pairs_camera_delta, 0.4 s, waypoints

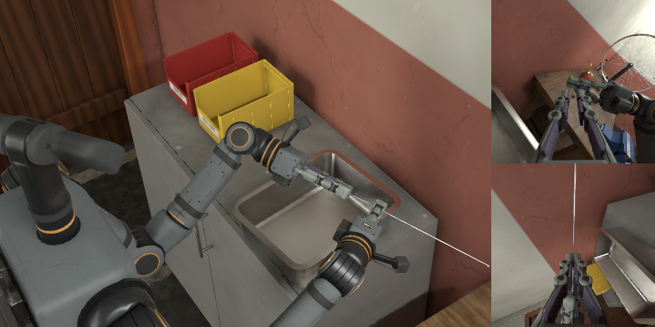R 263 91 1513, 42 -44 79, -27 77 57, 0. L 193 52 1531, 87 46 -21, -29 11 -95, 13. Camera 1382, -8 -73 -68

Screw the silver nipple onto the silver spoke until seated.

R: position x=+0 y=+0 z=+0 rotation rx=-0.1 ry=+0.0 rz=+0.0 | L: rotation rx=+0.9 ry=+0.3 rz=-0.1 grip=-7
